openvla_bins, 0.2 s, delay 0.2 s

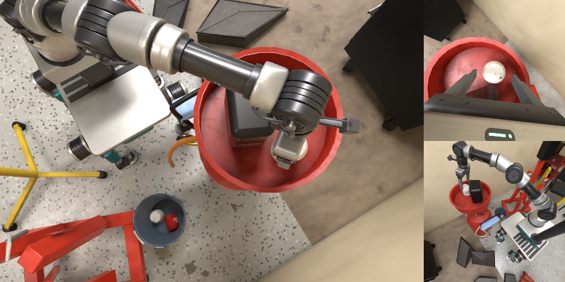R 187 4 723, 20 23 95, -39 91 -14, 102. Camera 1963, -1 -16 -99

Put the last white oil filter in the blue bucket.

131 131 140 128 128 128 203
